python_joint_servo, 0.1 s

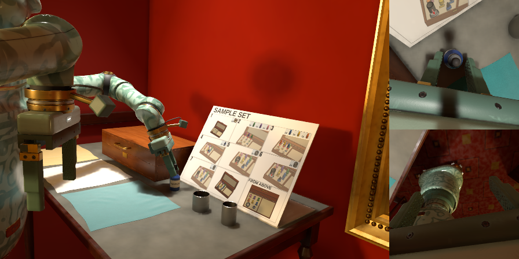R joints 119 58 -81 137 -109 123 -141, 352 -213 1009, 0 0 -100, 0 -100 0, 110. L joints 117 68 -115 123 -132 73 35, 514 306 867, 40 -4 -92, -9 -100 0, 38. Torso joints 225. Base. Camera 557 -681 1200, 2 98 -19, 100 -1 5
right.servo_j([2.085, 1.004, -1.407, 2.387, -1.911, 2.145, -2.458])
right.gripper.move(0.110)
left.servo_j([2.043, 1.194, -2.009, 2.140, -2.307, 1.272, 0.605])
left.gripper.move(0.038)
torso.move(0.225)
base.move(0.000, 0.000, 0.000)

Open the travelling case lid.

left.servo_j([2.047, 1.197, -2.008, 2.140, -2.303, 1.275, 0.599])
